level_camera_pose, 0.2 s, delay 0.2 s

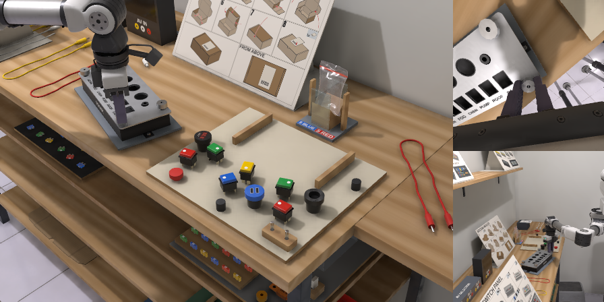R -247 666 1033, -1 100 0, 19 0 -98, 20. Base. Camera 736, -2 60 80, 100 4 0
R438667508499600500519500402020 B500500500

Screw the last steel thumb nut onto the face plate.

R438667508499600500517500401035
